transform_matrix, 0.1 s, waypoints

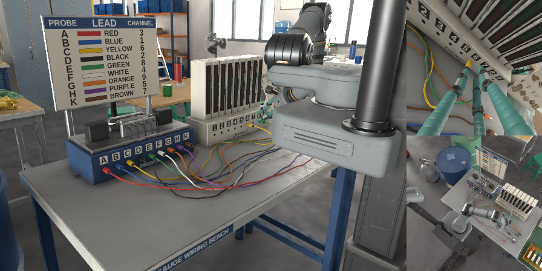R 546 -341 97, 80 -12 -59, 59 -8 80, 27. Base. Camera -257 768 480, 69 -65 -33, -69 -73 0
matrix: 0.145 0.588 0.796 0.546 0.989 -0.083 -0.119 -0.341 -0.004 0.805 -0.594 0.097; gripper: 0.027
base: 0.000 0.000 0.000

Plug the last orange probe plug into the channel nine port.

matrix: 0.347 0.558 0.754 0.534 0.938 -0.203 -0.282 -0.349 -0.004 0.805 -0.594 0.106
base: -0.001 0.000 0.000
